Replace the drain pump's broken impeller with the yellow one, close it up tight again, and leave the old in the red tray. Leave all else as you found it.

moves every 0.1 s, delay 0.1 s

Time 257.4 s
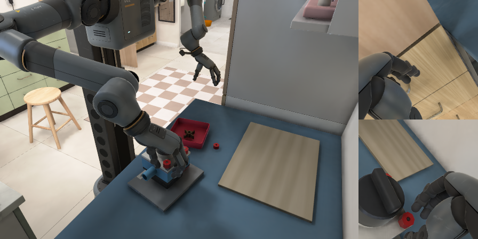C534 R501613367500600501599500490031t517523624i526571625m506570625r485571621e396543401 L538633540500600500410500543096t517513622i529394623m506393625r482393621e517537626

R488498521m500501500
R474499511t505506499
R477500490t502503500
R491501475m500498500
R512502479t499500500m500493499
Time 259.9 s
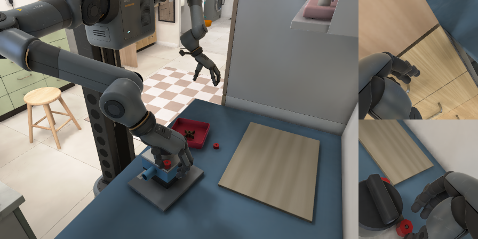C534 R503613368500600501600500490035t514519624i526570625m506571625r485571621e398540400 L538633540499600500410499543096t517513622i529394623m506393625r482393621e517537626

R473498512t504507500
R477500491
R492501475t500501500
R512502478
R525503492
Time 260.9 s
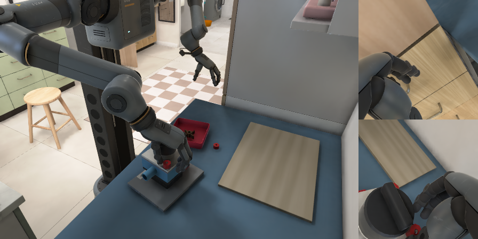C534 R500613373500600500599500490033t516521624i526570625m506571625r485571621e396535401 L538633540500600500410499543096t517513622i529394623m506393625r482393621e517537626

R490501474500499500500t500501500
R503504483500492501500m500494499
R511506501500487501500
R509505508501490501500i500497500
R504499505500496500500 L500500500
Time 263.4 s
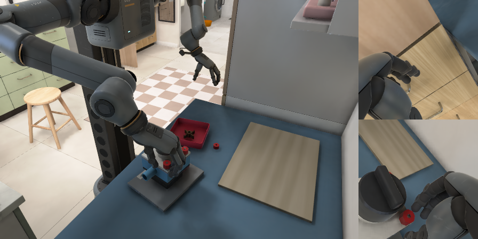C534 R499613367500600501599500490031t517524624i526571625m506570625r485571621e395538401 L538633541500600500410500543096t517513622i529394623m506393625r482393621e517537627

R508498521
R487498522
R474499513t505507500
R477500491t502504500
R491501474t500501500
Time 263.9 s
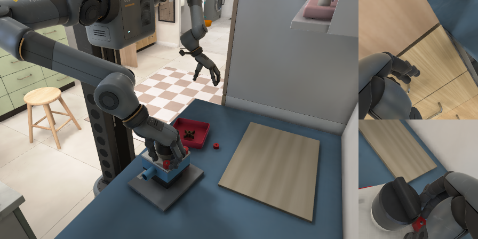C534 R496612374501600500599499490033t517523624i526570625m506575626r485571621e393534402 L538633541499600500410500543096t517513622i529394623m506393625r482393621e517537626

R512503478
R526504492
R524501511
R509498522
R487497521e490476505 L500500503e499500500
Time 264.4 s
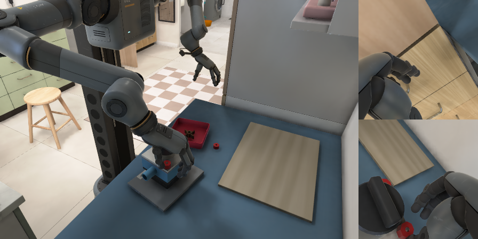C534 R502613370500600500599500490037t512517624i526570625m506570625r485571621e398538400 L538633540500600500410499543096t517513622i529394623m506393625r482393621e517537626

R474498513t506507500e482476509 Le500499501
R478500493e486496507
R490502475t501501500
R509503477t499500500
R524504491
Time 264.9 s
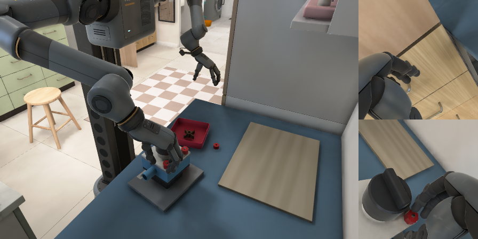C534 R496612368501600500599499490030t518524624i526570625m506571625r485571621e393534402 L538633541500600500410500543096t517513622i529394623m506393625r482393621e517537626

R524503509i500501500
R511499521
R490498521
R475499513t505507499e481481509 Le500500501
R477500493e485498508
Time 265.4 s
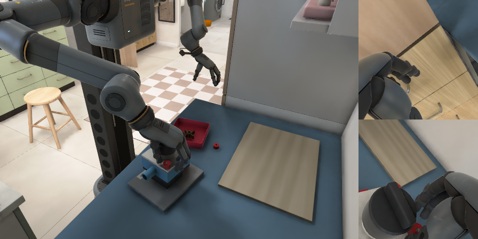C534 R499613373500600500599500490032t516522624i526571625m506570625r485571621e396535400 L538633540499600500410499543096t517513622i529394623m506393625r482393621e517537626

R490501475t501501500
R509502477t500499500
R524503491i500498500
R524501509
R511499521
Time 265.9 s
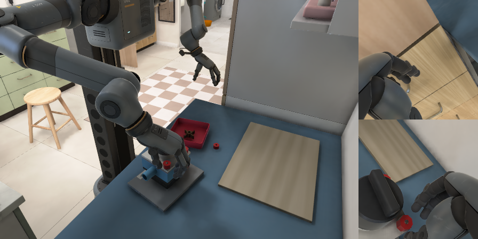C534 R502613367500600501599500490032t517523624i526571625m506570625r485571621e397538400 L538633540500600500410499543096t517513622i529394623m506393625r482393621e517537627

R490498521
R475498514t505507500
R477500493t502504500
R490501475t500501500
R509502478
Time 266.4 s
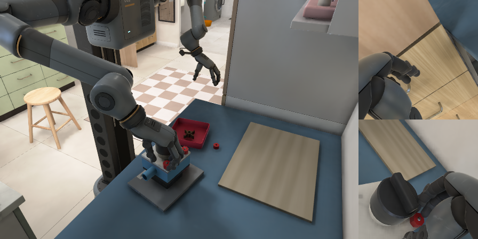C534 R496612371501600500599499490032t517524624i526571625m506574625r485571621e393532402 L538633541500600500410500543096t517513622i529394623m506393625r482393621e517537626

R524503492
R524501509
R511499521
R490498521
R476499514t505507500
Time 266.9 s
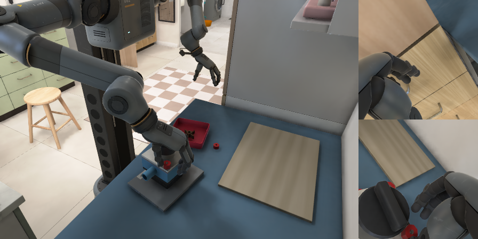C534 R502613372500600500599500490036t513518624i526571625m506570625r485571621e398537400 L538633540500600500410499543096t517513622i529394623m506393625r482393621e517537626

R478500495e486493507
R489501476t501501500
R501504482501494500500
R510506500500487501500
R510505509500488501500
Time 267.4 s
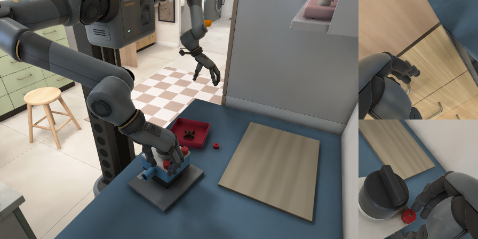C534 R497613368501600500600499496031t517523624i526572625m506570625r485571621e395535401 L538633541500600500410500543096t517513622i529394623m506393625r482393621e517537627

hold
hold
R500499501
Rt500502500i500498500m500498500r500498500
R500500499500496500500t500505500i499495500m500495500r500495500
